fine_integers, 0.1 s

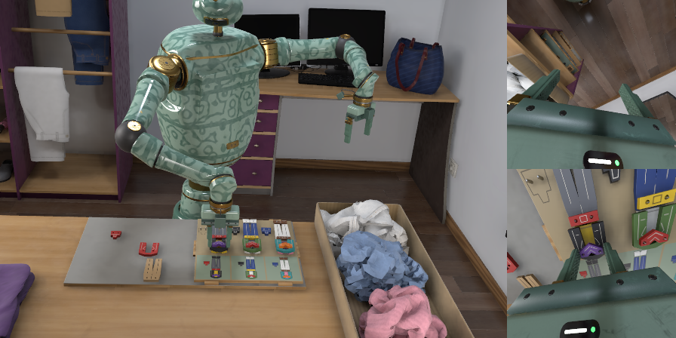R 447 -329 50, 0 -1 -100, 67 74 -1, 45. L 456 326 239, 0 0 -100, 0 100 0, 110. Base. Camera 1563 -1374 1042, -62 65 -43, 71 71 6
44718,-32918,5030,-11271,-29320,117,4472,45639,32647,23888,22,-31411,7,11000,0,0,0

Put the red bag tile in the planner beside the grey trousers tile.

44757,-32920,6283,-11290,-29317,89,4472,45634,32653,23892,21,-31420,10,11000,-12,-14,-2
